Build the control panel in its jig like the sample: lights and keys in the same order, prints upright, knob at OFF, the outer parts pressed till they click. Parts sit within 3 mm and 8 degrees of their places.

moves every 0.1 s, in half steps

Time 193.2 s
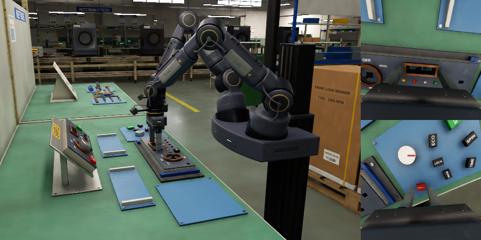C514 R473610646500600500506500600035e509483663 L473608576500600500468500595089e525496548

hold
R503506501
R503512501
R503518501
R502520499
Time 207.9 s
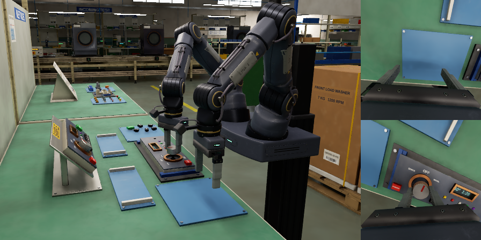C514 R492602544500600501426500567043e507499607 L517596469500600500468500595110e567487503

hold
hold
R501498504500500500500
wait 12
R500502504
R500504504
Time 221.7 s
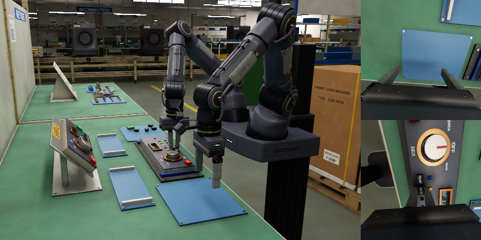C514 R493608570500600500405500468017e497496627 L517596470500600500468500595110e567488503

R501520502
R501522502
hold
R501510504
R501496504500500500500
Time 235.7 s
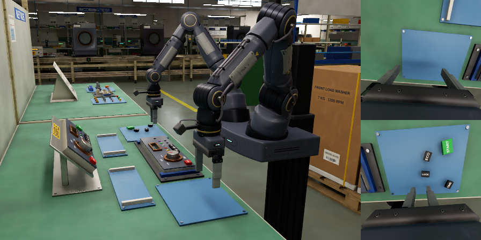C514 R465605662500600499471501596028e512484674 L517596470500600500468500595110e567488503

R468506614503562501500
R476514591502550499500
R482522569500538500500
R491520538500520500500
R496512517501508502500
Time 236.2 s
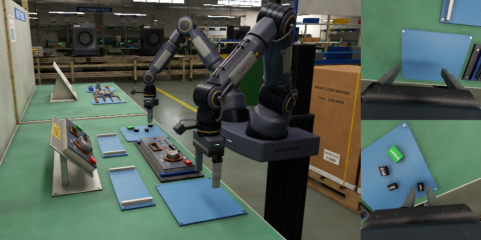C514 R460610681500600500507500600028e508489679 L517596470500600500468500595110e567488503

R501504502
R503500501500500500500
hold
hold
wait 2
R504500499
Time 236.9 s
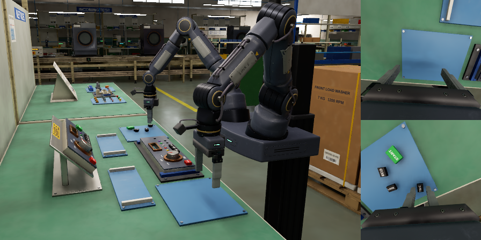C514 R460610681500600500507500600028e508489679 L517596470500600500468500595110e567488503

R503500497
hold
hold
hold
R503504501
R504510500500498500500
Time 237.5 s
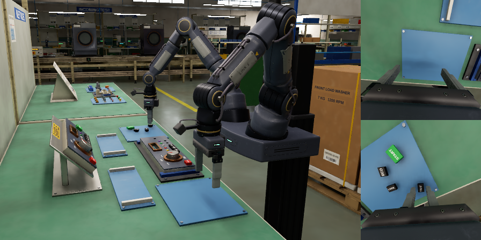C514 R460611680500600500507500600028e508489679 L517596470500600500468500595110e567488503

R504516500
R502520499
R503516501
R501508502
hold
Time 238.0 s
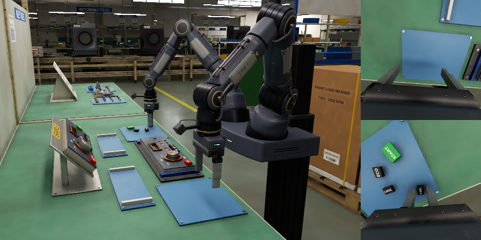C514 R460615680500600500506500600028e505491679 L517596470500600500468500595110e567488503

R502500499
R502498499500500500481
hold
hold
hold
hold
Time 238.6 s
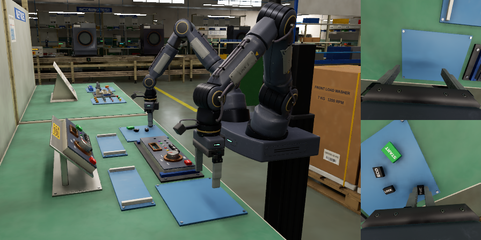C514 R460615680500600500506500600017e505491679 L517596470500600500468500595110e567488503

hold
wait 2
R503486497
R506470487500504500500
R514458460500516500500
R523456428500526500500
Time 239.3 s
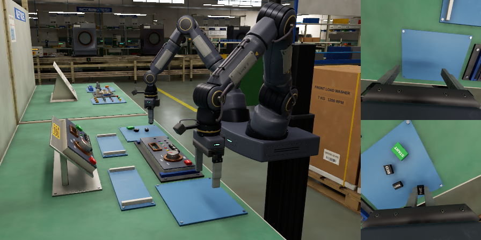C514 R462608674500600500514500599017e509487677 L517596470500600500468500595110e567488503

R530472402500534500500
R534488385500540500500
R534498381500542500500
R537500378500544500500e498488436
R538500379499544498500e499492432
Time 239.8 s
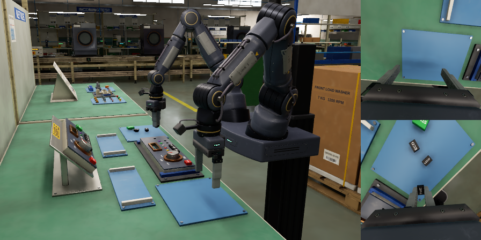C514 R471606642500600501550499587017e511481660 L517596470500600500468500595110e567488503

R536498380498546501500e501492422
R536498378498546501500
R537498378498544501500
R537500378498544501500
R535500383500544500500
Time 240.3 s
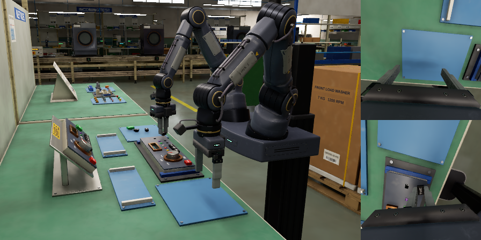C514 R481606609500600501581500559017e513480637 L517596470500600500468500595110e567487503

R535498383500542500500
R533498394498538501500
R525500417497532499500
R519502439497524499500
R511502468498512501500
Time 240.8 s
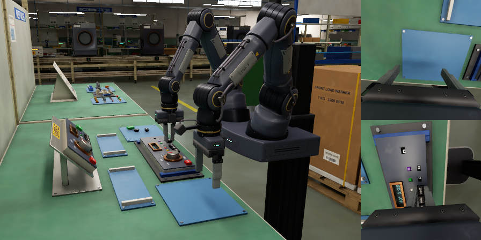C514 R488606585500600500595500533017e520483617 L517596469500600500468500595110e567487503

R504500490498504501500
R502500499
hold
R501500502500500500500
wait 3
R501498504
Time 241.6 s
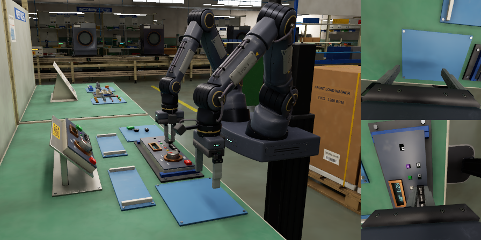C514 R488606584500600500595500532017e521483616 L517596470500600500468500595110e567487503

R500498506
hold
hold
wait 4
R500502500
R500504500
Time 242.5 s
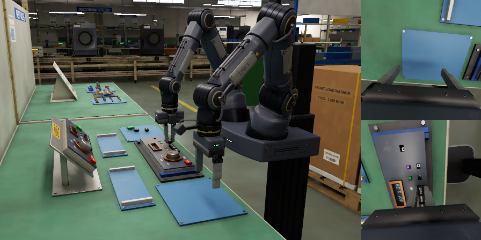C514 R488606585500600500595500532017e520483616 L517596470500600500468500595110e567487503

R500510500
R503516501
R503520503
R501524504
R501526502
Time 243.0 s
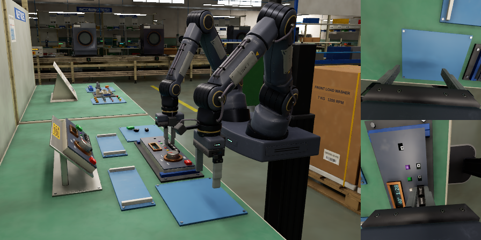C514 R488609585500600500595500532017e519485614 L517596470500600500468500595110e567487503

hold
R501510502
R501496502
R501492502
hold
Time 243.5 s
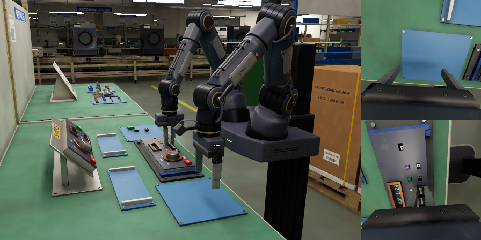C514 R488609585500600500595500532017e519485615 L517597469500600500468500595110e567488503

hold
hold
R501494502
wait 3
R501498502
R501502502498500501510
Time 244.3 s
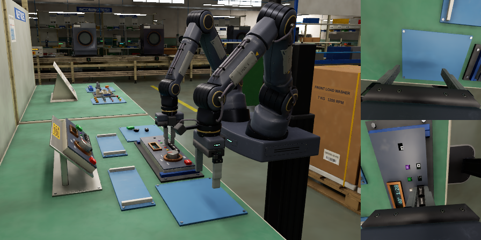C514 R488608584500600500595500532017e519484614 L517596470500600500468500595110e567487503

R501502502498500501506
hold
hold
R501496504
R501488504
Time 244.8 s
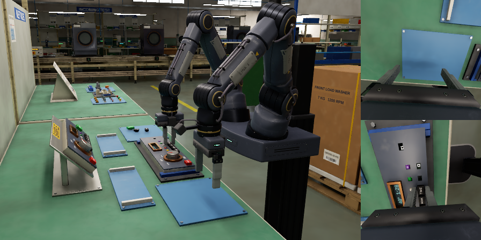C514 R488609584500600500595500532023e519484615 L517596470500600500468500595110e567487503

R501482504
R495482515500494500500
R485486532500486500505
R465494563500470500500e466496555
R444498593500456500500
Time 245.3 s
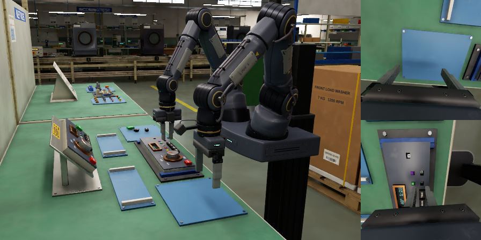C514 R484605591500600500590500543025e517482622 L517596469500600500468500595110e567487503

R433498613500448500500
R434498616500444500500
R432500617501442502500
R431500620501442502500
R432498617500444500500
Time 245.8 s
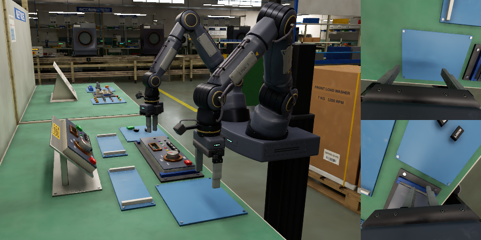C514 R465605622500600500557500582028e506484647 L517596470500600500468500595110e567487503

R431498618500442500500
R432502615501444502500
R437504611501446502500
R450514591502456499500
R462522567502468499500
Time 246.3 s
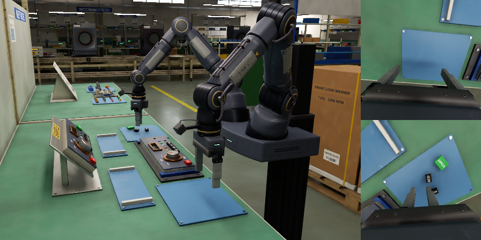C514 R447607652500600500512500599028e500491666 L517596470500600500468500595110e567487503

R480520536501480502500
R491512516
R500504504500498500500
hold
R502500499
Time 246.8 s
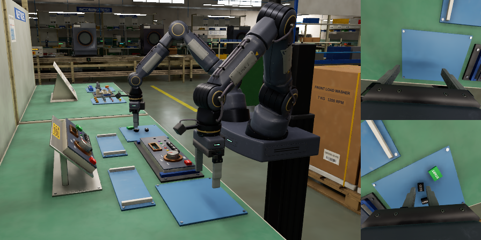C514 R444610657500600500503500600028e497494668 L517596470500600500468500595110e567487503

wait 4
R502498499
hold
hold
hold
R503506501
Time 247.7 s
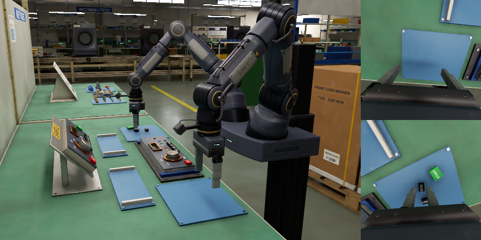C514 R444610657500600500503500600028e497494668 L517596470500600500468500595110e567487503

R503512503501502502500
R503518503
R503520501
R503516501
R503508501
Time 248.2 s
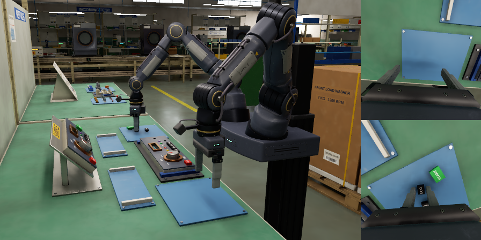C514 R445615657500600500504500600028e495496668 L517596470500600500468500595110e567487503

hold
hold
R500500500500500500481
hold
hold
hold
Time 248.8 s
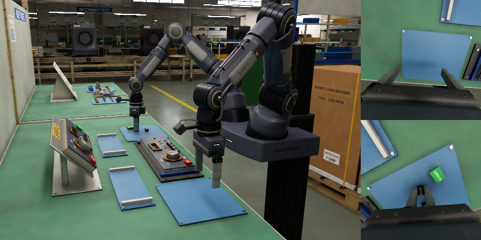C514 R445615657500600500504500600017e495497667 L517596470500600500468500595110e567487503

R503498501
hold
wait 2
R505482496500504500500
R511466485500510500500
R530456456500524500500
